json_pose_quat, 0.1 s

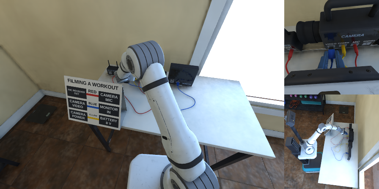R 712 289 914, 74 -11 -66, -15 -99 0, 19. Base. Camera 2 155 1520, 66 4 -75, 6 -100 0
{"arm": {"position": [0.712, 0.289, 0.914], "rotation": [0.031, 0.909, -0.066, 0.411], "gripper": 0.019}, "base": [0.000, 0.000, 0.000]}

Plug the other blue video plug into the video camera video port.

{"arm": {"position": [0.715, 0.289, 0.902], "rotation": [0.030, 0.908, -0.067, 0.413], "gripper": 0.000}}
